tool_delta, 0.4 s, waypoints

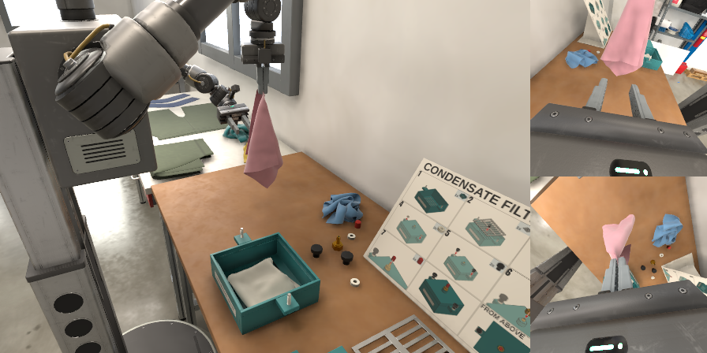R -8 244 948, 0 100 0, 99 0 16, 2. L -78 431 1129, 44 31 -84, -89 0 -46, 40. Base. Camera 1454, 0 48 88, 100 0 0

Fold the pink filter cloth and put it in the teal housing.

R500501500500500525498 L503503517507504498500 B500500500
